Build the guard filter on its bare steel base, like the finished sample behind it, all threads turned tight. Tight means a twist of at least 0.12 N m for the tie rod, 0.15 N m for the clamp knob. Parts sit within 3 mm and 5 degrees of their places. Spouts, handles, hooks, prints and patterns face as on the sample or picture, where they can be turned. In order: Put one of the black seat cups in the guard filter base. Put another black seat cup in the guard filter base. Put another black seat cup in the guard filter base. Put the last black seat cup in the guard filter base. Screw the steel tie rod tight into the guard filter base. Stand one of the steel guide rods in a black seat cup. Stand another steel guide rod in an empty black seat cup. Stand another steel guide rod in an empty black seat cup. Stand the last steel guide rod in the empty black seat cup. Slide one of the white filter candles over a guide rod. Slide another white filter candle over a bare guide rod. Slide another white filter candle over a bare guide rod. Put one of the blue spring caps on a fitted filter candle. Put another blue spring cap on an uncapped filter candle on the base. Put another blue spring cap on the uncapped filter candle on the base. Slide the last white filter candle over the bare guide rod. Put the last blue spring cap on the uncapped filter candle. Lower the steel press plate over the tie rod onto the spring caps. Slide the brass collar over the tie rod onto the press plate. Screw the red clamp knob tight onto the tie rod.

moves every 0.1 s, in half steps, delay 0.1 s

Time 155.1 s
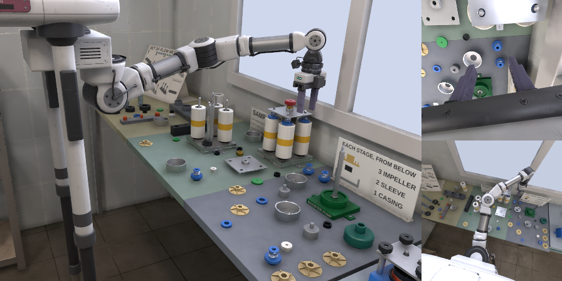C522 R585597553499600500581501559052e499555568

R525608489501506498500
R510614499
R503612499
R499600502
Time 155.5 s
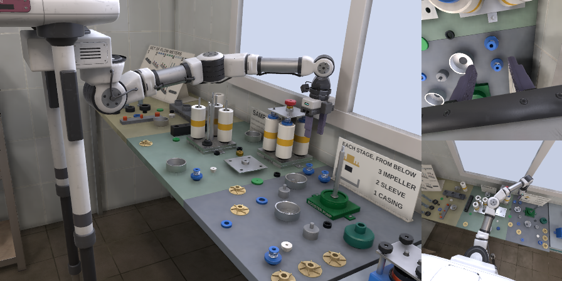C522 R590619551500600500583500555052e502566568

R499582502
R500558500
R500540500
R500520500
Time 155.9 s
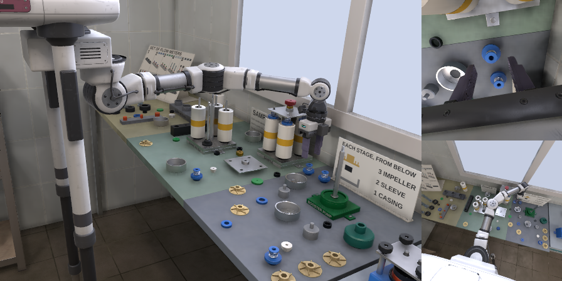C522 R590634551500600500583500556052e502572569

R500508500
hold
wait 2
R498514499
R498528499
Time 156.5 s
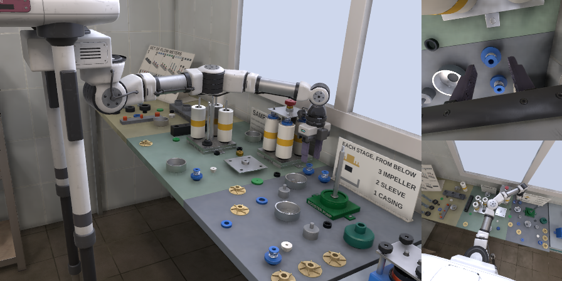C522 R590636551500600500583500556052e502573569

R498540499
R501538498
R500538500
R500532500
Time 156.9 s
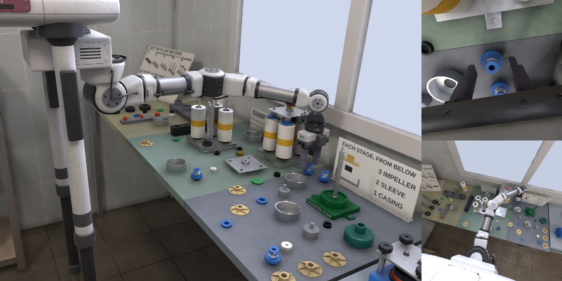C522 R590643550500600500583500556052e502577569

R500520500
hold
hold
R500498500500500500484
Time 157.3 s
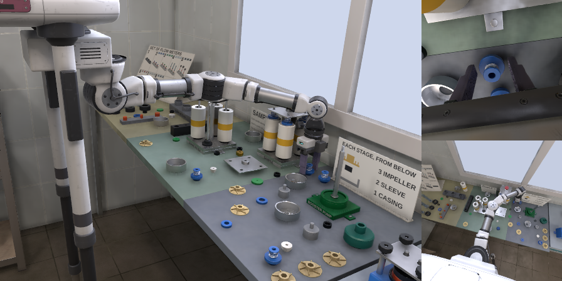C522 R590647550500600500583500556052e502578569

hold
R500500500
hold
hold
hold
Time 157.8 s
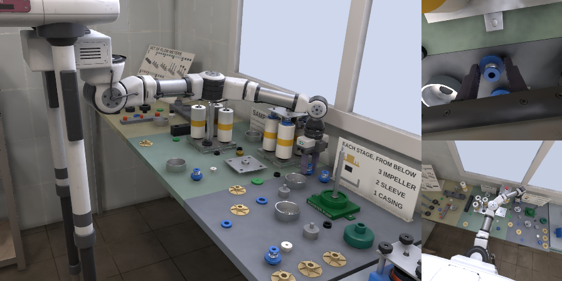C522 R590647550500600500583500556039e502578569

hold
R500500500500500500496
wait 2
R500488500
R500472500
R500456500
R500448500
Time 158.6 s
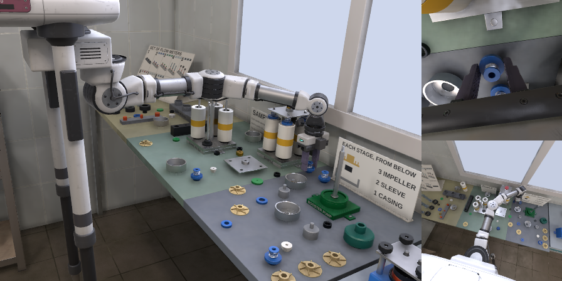C522 R590642550500600500583500556039e502576569

R500438500
R500432500
R500416500
R500404500
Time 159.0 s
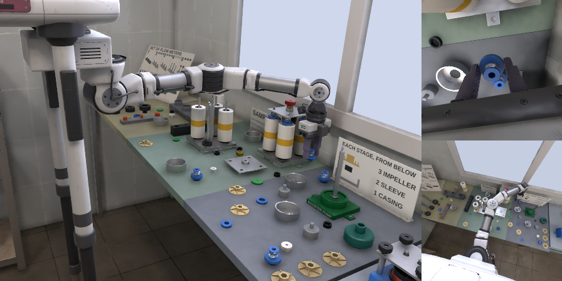C522 R590628550500600500583500556039e501569569

R499392502
R497390501
R489388508
R476392514
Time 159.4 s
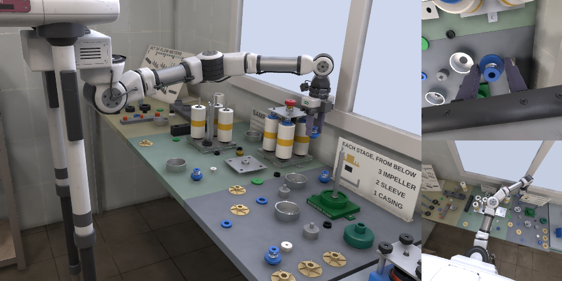C522 R589607551500600500583500556039e501558567

R460398526
R447408534
R435420544
R425432548499500502500
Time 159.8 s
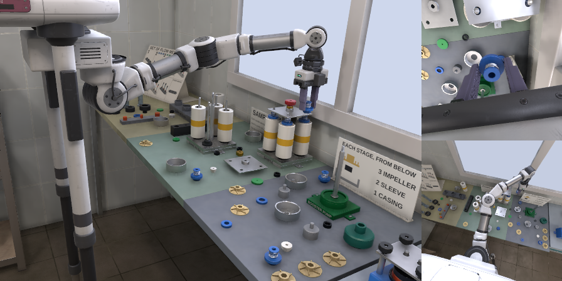C522 R579588557501600501583499556039e492548575

R418446553
R413454557
R410466560
R407472561
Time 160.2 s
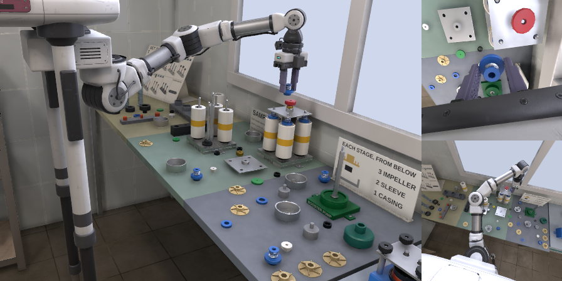C522 R562578568500600501583499556039e477542589

R404480561
R404484561
R406490562
R406494562
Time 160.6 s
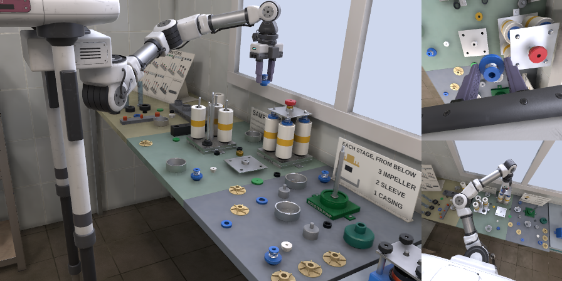C522 R543574581500600501583500556039e458540600

R403500563
R403502563
R404506561
R406510562
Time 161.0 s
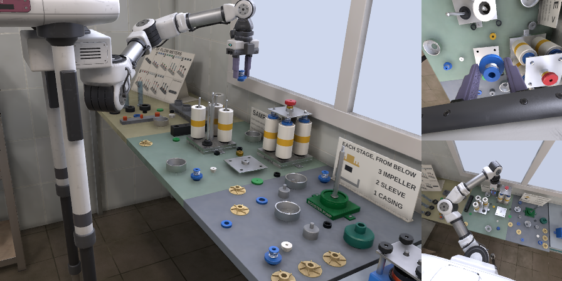C522 R524575593500600500583500556039e438542607

R406514562
R406518562
R407524561
R411528558e404516500
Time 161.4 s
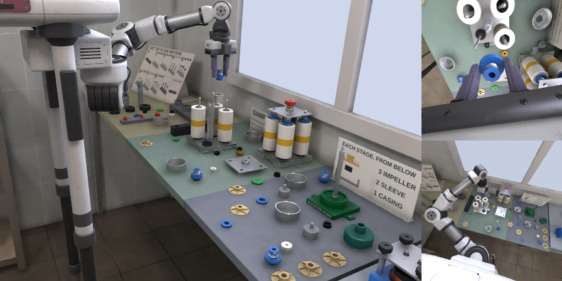C522 R505578605500600500583500556039e419546610

R422530550e412500490
R436530542e429500488
R457528529
R473524519
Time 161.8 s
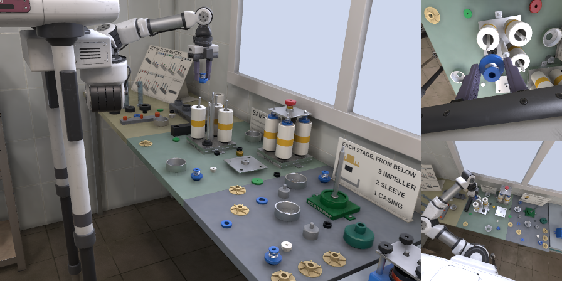C522 R492584614500600500583500556039e404548608

R488514509
hold
hold
hold
R505512491
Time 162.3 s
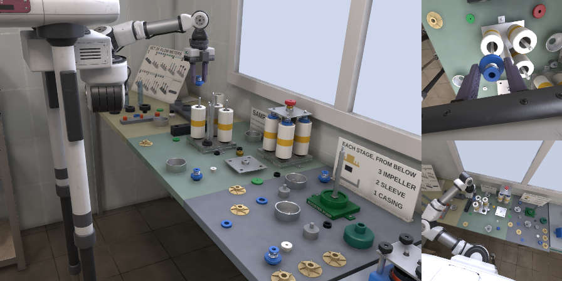C522 R490586615500600500583500556039e403549608

R508528486
R508546486
R505554491
R502548497
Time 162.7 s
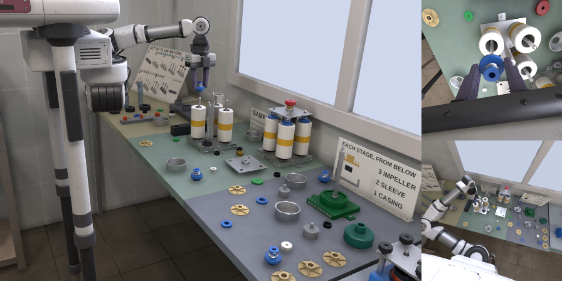C522 R491594613500600500583500556039e403552609

R501536498
R500530504
R498532508
R496534511
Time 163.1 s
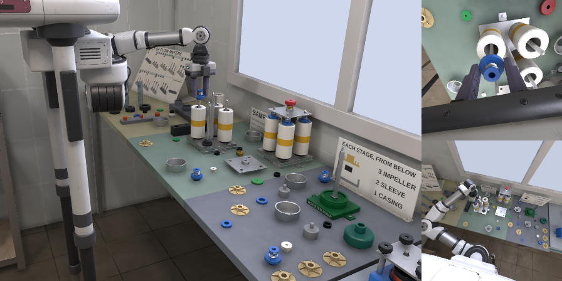C522 R491601613500600500583500556039e402555610

R494534510
R496530507
R498526503
R500524500
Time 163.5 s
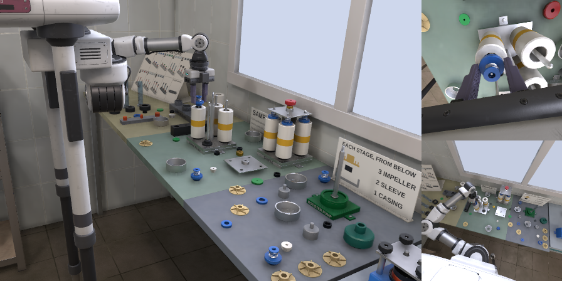C522 R491607615500600500583500556039e401559611

R500520500
R500512500
hold
hold
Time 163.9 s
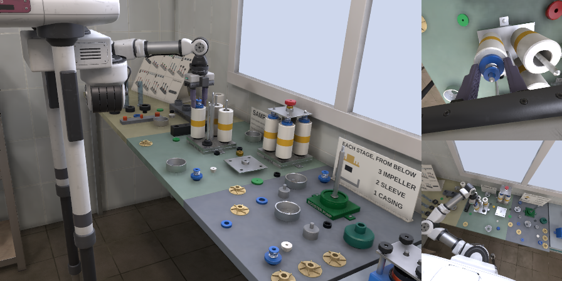C522 R491610615500600500583500556039e401560611

hold
R500500500500500500511
hold
hold
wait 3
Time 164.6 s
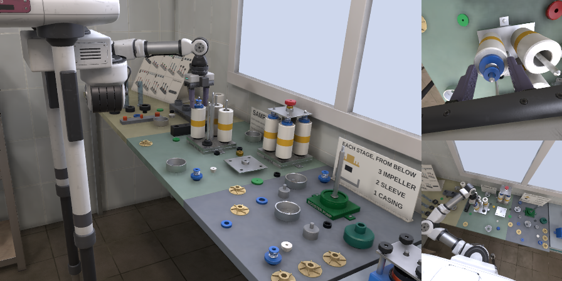C522 R491610615500600500583500556050e401560611

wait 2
R500486500
R500470500
R500452500
R500444500500500500503
R500432500
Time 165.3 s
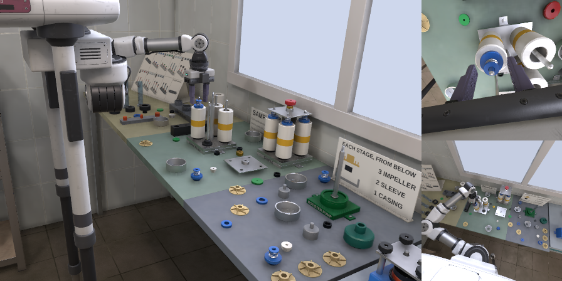C522 R491603615500600500583500556050e401556610

R505424496500502500500
R520428477502512501500
R541444454502522501500
R559472434503532502500
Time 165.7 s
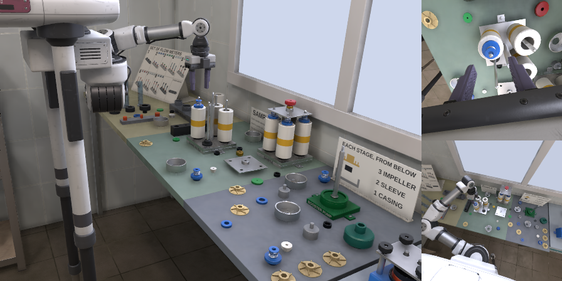C522 R493589612500600501586500551053e406549609

R569494429503536502500
R571508425503538502500
R572514428504538500500
R574518429504538500500
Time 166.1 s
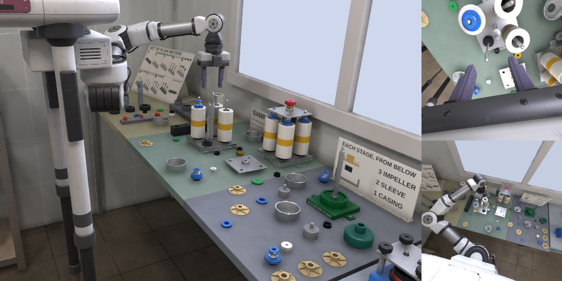C522 R506588598499600503596500529053e422547610

R575520430504538500500
R577522431504538500500
R579524432505538498500
R580526434505538498500
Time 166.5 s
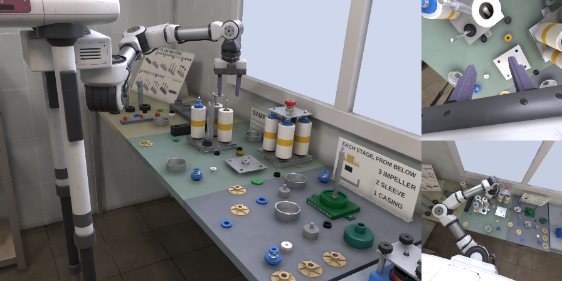C522 R522592584500600507600500503053e440548609

R579526436505538498500
R581528437503538499500
R582530438504538497500
R581532440504538497500
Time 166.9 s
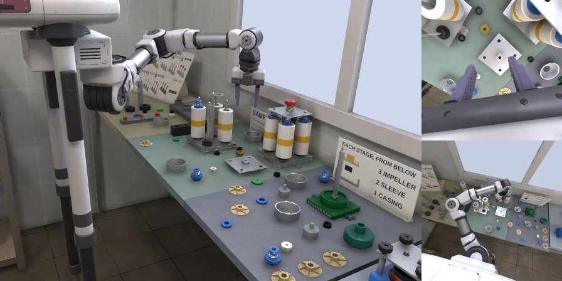C522 R538597571502600509597500476053e458550604

R582532443505538498500
R584534444504538497500
R586536445505538496500
R586538447505538496500
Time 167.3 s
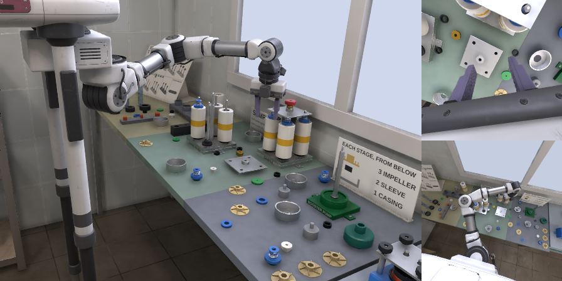C522 R555604559506599511587500451053e474554596

R588540448505538496500
R588542448505538496500
R587544450503538495500
R587546454503538495500
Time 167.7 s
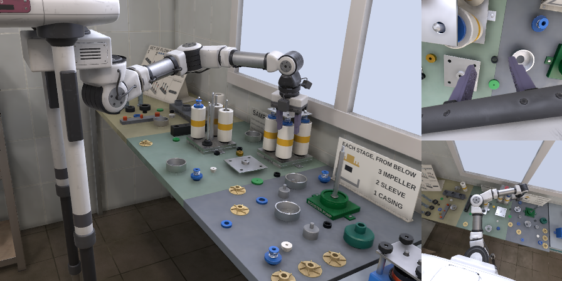C522 R572612549511599512571501430053e489560585

R588550457503536495500
R587556459503534495500
R580560462502532497500
R566560472502526497500
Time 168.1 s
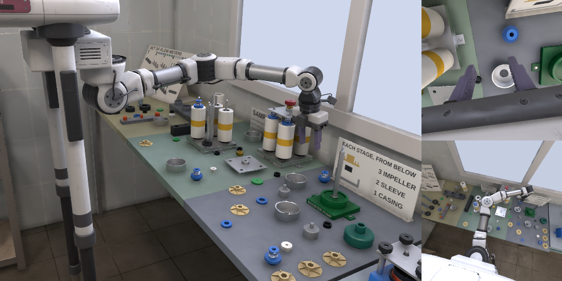C522 R589623540516598510552500414053e500567572

R550558480502520497500
R528548490500512496500
R514536496
R502518501
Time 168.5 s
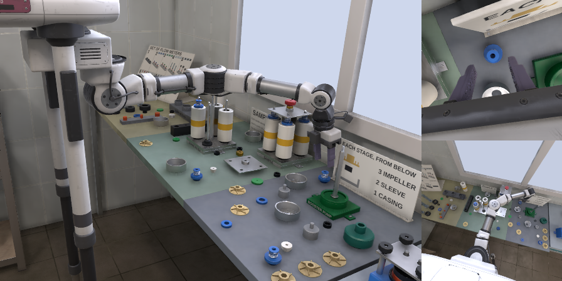C522 R598634536519598509541500409053e504573566

R502506501
hold
hold
hold
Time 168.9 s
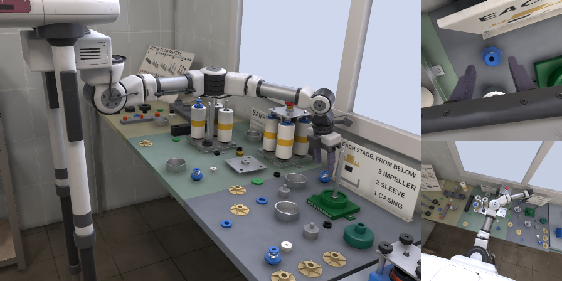C522 R598635536519598508541500409053e504573566

R500514500
R500528500
R502540501
R505542503
R507540504
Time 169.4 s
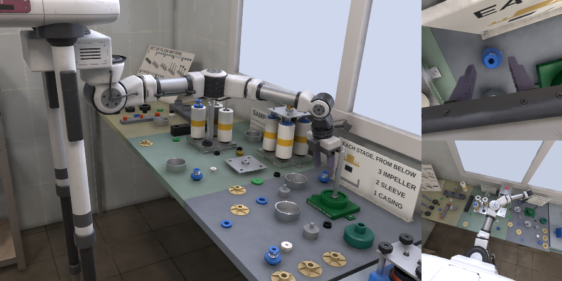C522 R599641536519598508541500409053e504577565

R506534501
R504520500
hold
hold
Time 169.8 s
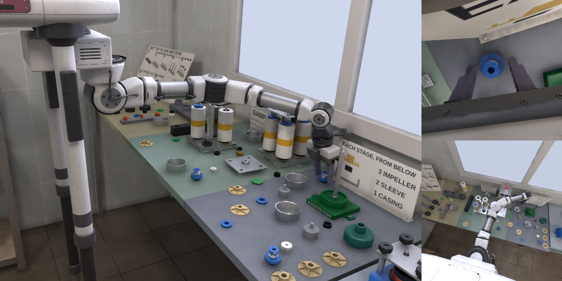C522 R600647537519598508541500409053e505579564

R500498500500500500482
R500500500
hold
hold
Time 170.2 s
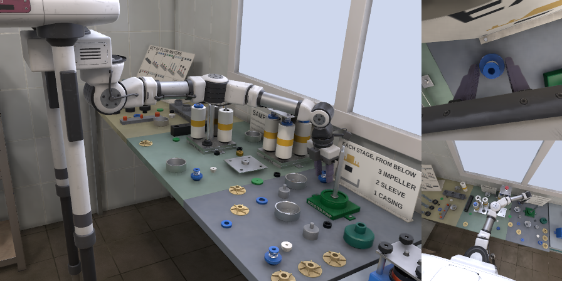C522 R600646537519598508541500409039e505579564

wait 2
R498486499
R497472498
R493454496
R490446494
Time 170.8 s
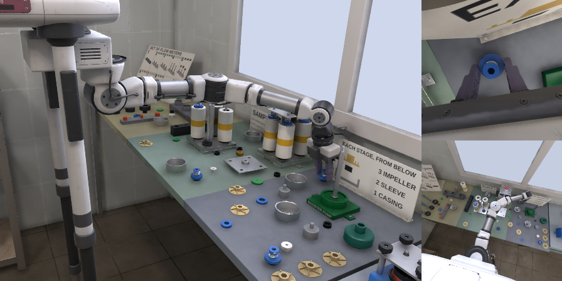C522 R599643536519598508541500409039e504577565

R489438496
R489432499
R485418506
R481404514499496502500
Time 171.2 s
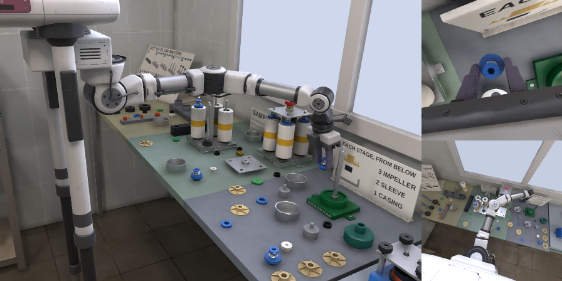C522 R597630536520598508541500409039e502569567

R474394527500494500500
R467394534500494500500
R459400541500492500500
R451406548499490502500
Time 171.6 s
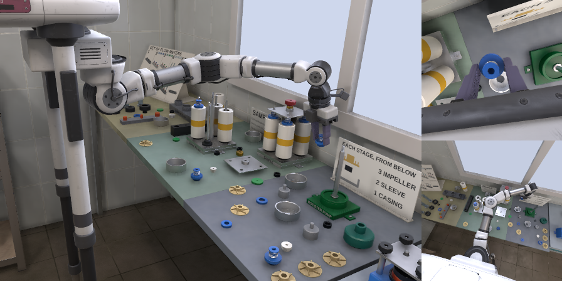C522 R591609541520598509544500410039e497558574

R443416558499488502500
R437424564501488503500
R432434570500486500500e438470557
R428442572500486500500
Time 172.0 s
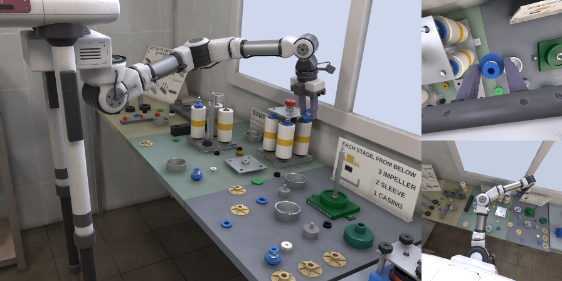C522 R580593553518598511551500414039e486550584

R423452576500486500500
R422460578499486502500
R421468580499484502500
R419474581499484502500
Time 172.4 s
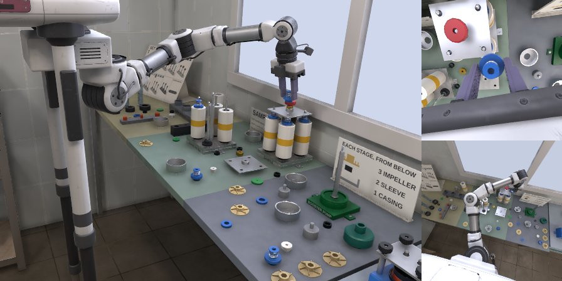C522 R564583568517598512559499420039e470545595

R418480582502484501500
R418484582500484500500
R418490582499482502500
R417494584499482502500
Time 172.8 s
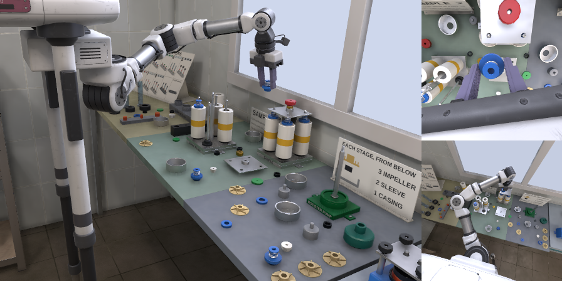C522 R548579584516598514568499427039e453544604

R417500584501484503500
R417504584500484500500
R418510582500484500500
R418514582500484500500
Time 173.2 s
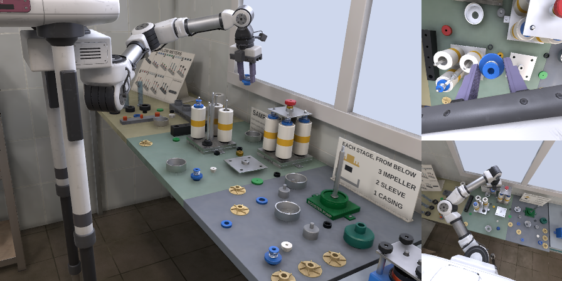C522 R531579601514598516576499435039e435545609

R418520582502484501500
R420524579500484500500
R430528569499486502500
R444530556499488502500
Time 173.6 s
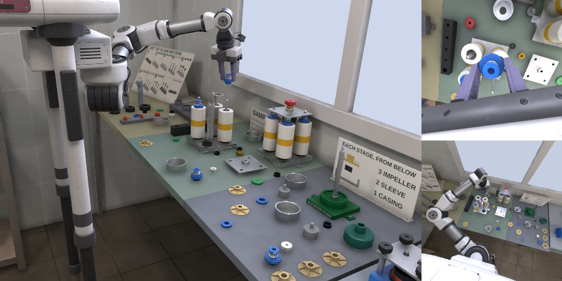C522 R515584617512598517583499444039e419549611

R463530539
R477524524502496501500
R490514510
hold
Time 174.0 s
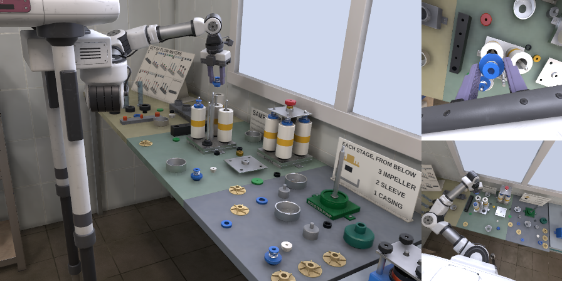C522 R508589625511598518585500448039e414552611

R500500500
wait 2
R503524499
R504544497
R504550497
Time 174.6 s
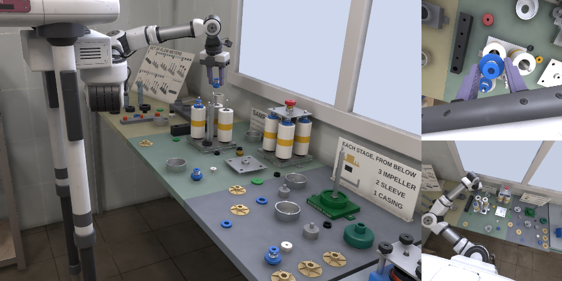C522 R508592625510598518586500448039e413554612

R502536501
R500532500
R499532502
R499534502
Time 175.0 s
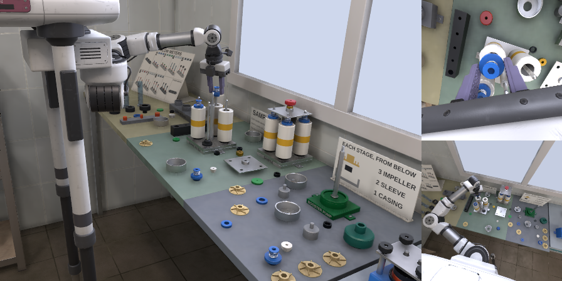C522 R508600624510598518586500448039e413557613

R499534502
R500532500
R500528500
R500522500
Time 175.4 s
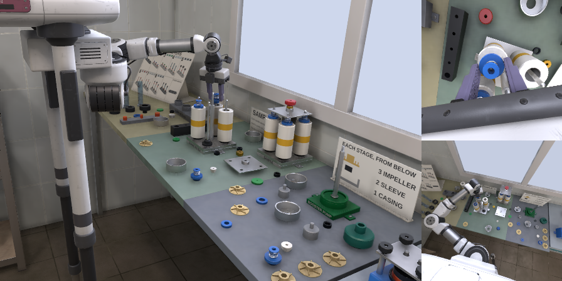C522 R508606625510598518586500448039e412560613

R500520500
R500512500
hold
hold
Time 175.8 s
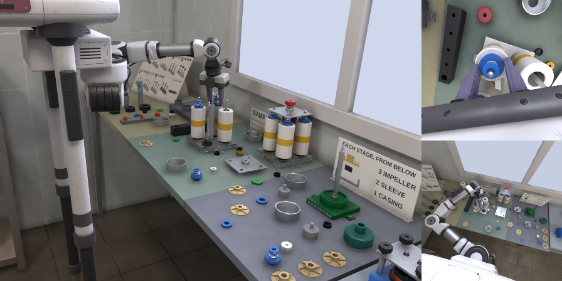C522 R508610625511598518586500448039e412562613

R500500500500500500511
hold
hold
hold
hold
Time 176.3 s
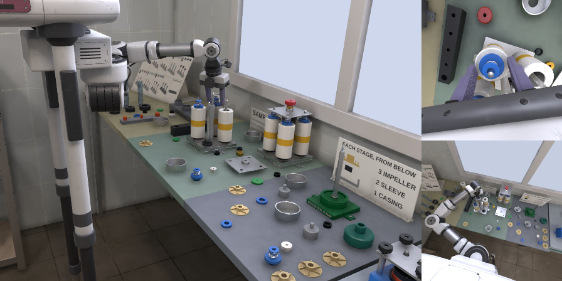C522 R508610625511598518586500448050e412562613

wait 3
R500484500
R500464500
R500444500e504482497
R499436497498500499503e505476496
R503430481e510468494
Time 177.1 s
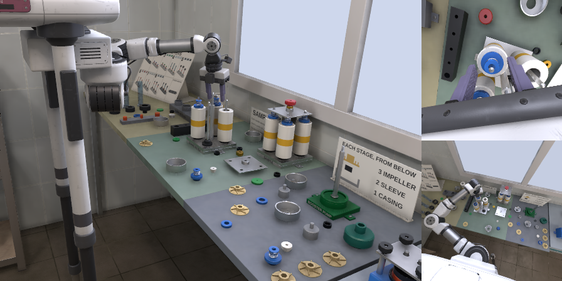C522 R508602625511598518586500448050e413558613

R507430458500498500500
R513438427499498502500
R517452404497498501500
R520468390496498503500
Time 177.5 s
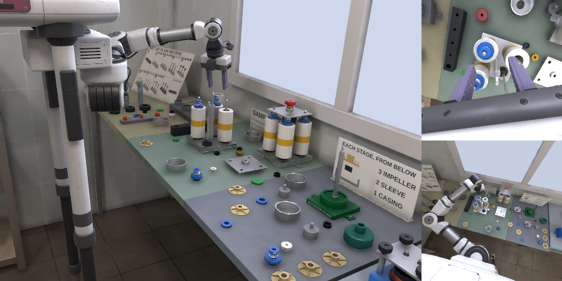C522 R510589614510598517586500449053e417550611

R521482384496496503500
R520494381496496503500
R519500383495496502500
R519504383495498502500
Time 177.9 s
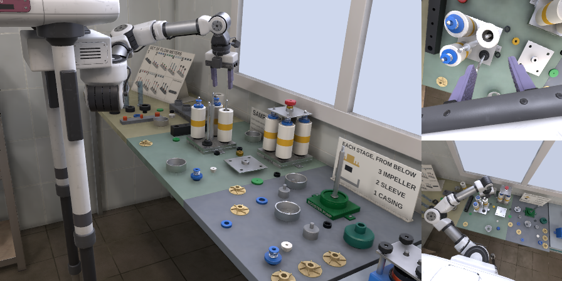C522 R514586591509598516587500451053e426545610

R519510383495498502500
R520514381496498503500
R519516383496496503500
R521518384
